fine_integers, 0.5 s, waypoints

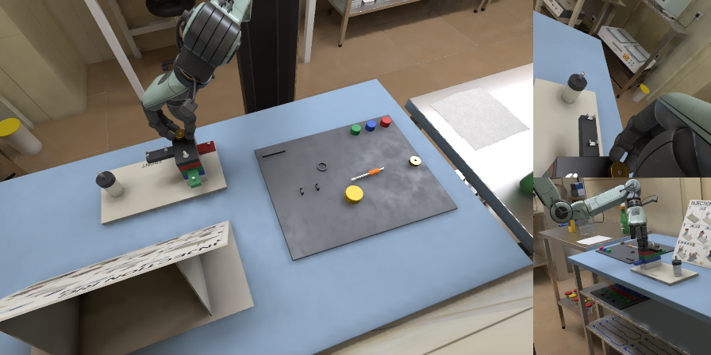R 572 -48 133, 0 0 -100, -9 -100 0, 20, tips 18 37 149, 31 76 150, 7 75 150, -14 52 68. Base. Camera 936 246 600, -51 -14 -85, -20 98 -4
57151,-4777,13305,-31360,1406,4,1974,1776,3652,14888,3086,7616,14989,735,7457,14964,-1366,5183,6753,0,0,0

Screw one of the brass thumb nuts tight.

57052,-4829,13294,-29487,-10747,4,2922,1881,3103,14886,3087,8072,14989,789,8050,14958,-1359,4856,7849,20,1,-6
